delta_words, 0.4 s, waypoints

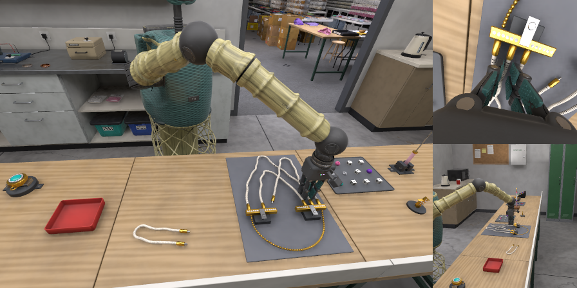R 345 583 480, -1 100 0, -99 -1 -10, 15. Base. Camera 625, 2 61 79, 100 -2 0

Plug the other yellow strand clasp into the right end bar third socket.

R left 6 up 23 away 2 cw 2 open 6 B500500500
